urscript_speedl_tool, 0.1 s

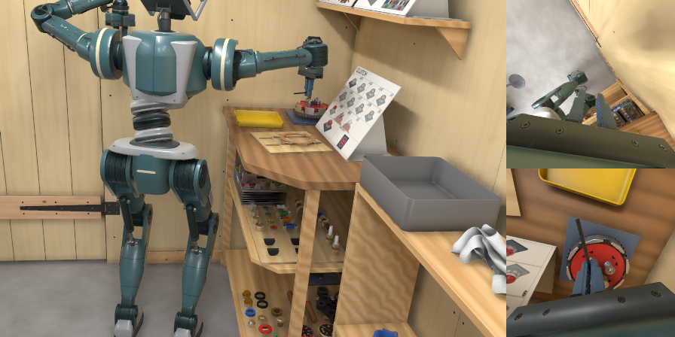R 269 426 2104, 0 100 0, -57 0 82, 4. L -517 270 2045, 0 100 0, 66 0 75, 20. Base. Camera 1388, 3 35 94, 100 -7 0

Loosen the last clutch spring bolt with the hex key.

speedl(in_tool([-0.001, -0.021, 0.000, -0.01, 0.00, -1.77]), a=5) # right
rq_move(254) # right
speedl(in_tool([0.000, 0.000, 0.000, 0.00, 0.00, 0.00]), a=5) # left
rq_move(208) # left
set_base([0.000, 0.000, 0.00])
